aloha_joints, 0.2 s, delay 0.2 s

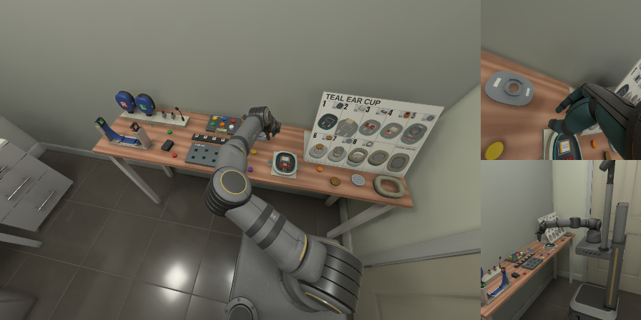R joints -72 74 -76 88 52 46 37, 563 143 854, -1 0 -100, 79 -62 0, 8, tips 12 25 104, 13 53 105, 6 36 62. Torso joints 516. Base. Camera 9 173 1476, 54 10 -83, 19 -98 0
[-1.262, 1.296, -1.332, 1.542, 0.903, 0.796, 0.641, 0.09, 0.012, 0.025, 0.104, 0.013, 0.053, 0.105, 0.006, 0.036, 0.062, 0.516, 0.000, 0.000, 0.000]

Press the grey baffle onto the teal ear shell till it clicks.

[-1.071, 1.276, -1.186, 1.309, 0.991, 0.669, 0.303, 0.09, 0.012, 0.025, 0.104, 0.012, 0.054, 0.105, 0.006, 0.036, 0.063, 0.517, 0.000, 0.000, 0.000]
